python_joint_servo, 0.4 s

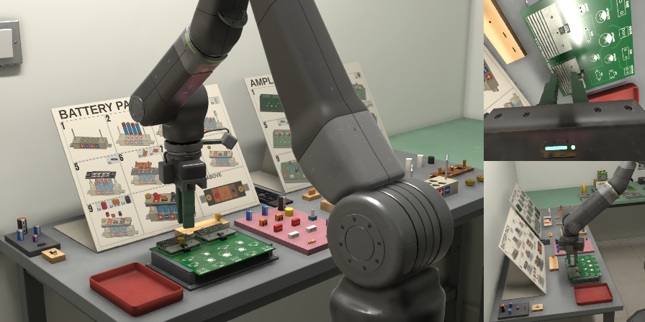R joints 10 42 86 0 51 109, 548 -150 68, 1 0 -100, -88 48 -1, 20. Torso joints 434. Base. Camera -312 769 529, 60 -76 -27, -79 -62 -1
arm.servo_j([0.171, 0.735, 1.503, 0.003, 0.894, 1.898])
arm.gripper.move(0.020)
torso.move(0.434)
base.move(0.000, 0.000, 0.000)

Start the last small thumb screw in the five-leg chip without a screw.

arm.servo_j([0.257, 0.793, 1.391, 0.004, 0.950, 1.515])
